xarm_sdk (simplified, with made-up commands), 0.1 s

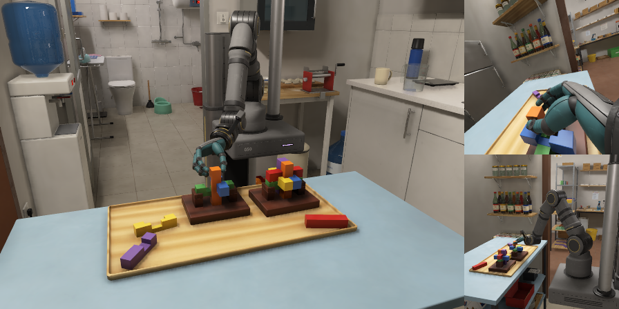R 519 -262 938, 91 -1 -41, 0 -100 3, 29, tips 13 16 105, 18 58 105, 3 57 106. Base. Camera 1279 -461 1274, -89 29 -35, 31 95 0
arm.set_servo_cartesian([518.6, -261.7, 937.8, 175.4, -65.6, 4.4])
arm.set_gripper_position(303)
arm.move_thumb(13.3, 16.5, 104.8)
arm.move_index(18.2, 58.2, 105.2)
arm.move_middle(3.1, 57.5, 105.7)
base.move(0.0, 0.0, 0.0)

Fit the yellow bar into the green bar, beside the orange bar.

arm.set_servo_cartesian([509.7, -261.5, 964.8, 175.3, -65.6, 4.4])
arm.set_gripper_position(361)
arm.move_thumb(13.3, 15.5, 104.8)
arm.move_index(18.2, 61.5, 105.1)
arm.move_middle(3.2, 61.7, 105.7)
base.move(0.0, 0.1, 0.0)
